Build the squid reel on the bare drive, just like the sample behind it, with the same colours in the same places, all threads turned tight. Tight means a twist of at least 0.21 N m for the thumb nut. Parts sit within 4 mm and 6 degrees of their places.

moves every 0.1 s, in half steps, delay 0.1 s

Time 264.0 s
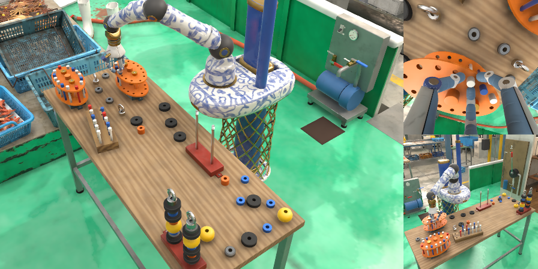C542 R400795700501600500448500585026t500479646i518510646m482511647e455693655

R493450480500498500500
R486448457500494500500
R477472431500490500500
R471500409500486500500
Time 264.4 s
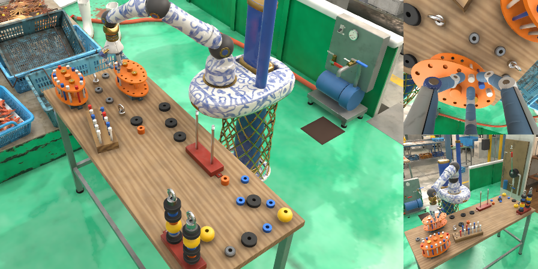C542 R399786696500600500446500584026t500479646i518510646m482511647e458689653

R468516401500484500500
R469516400500484500500
R469514400500484500500
R469512400500484500500
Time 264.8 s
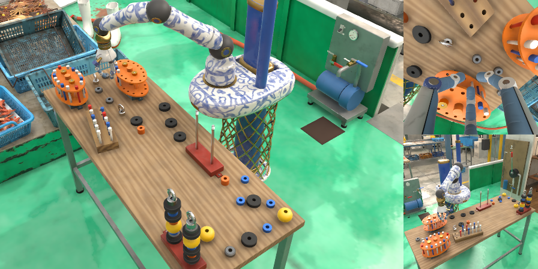C542 R392787676501600501438500578026t500479646i518510646m482511647e459691645

R469512400497484501500
R469512400497484501500
R468510401498484499500e492536462
R468510401500486500500
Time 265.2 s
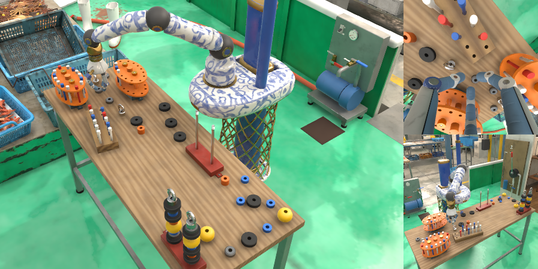C542 R386790656501600500429500570026t500479646i518510646m482511647e458696638

R469514404499486502500
R474516415499486502500
R482522440497490501500
R491526466
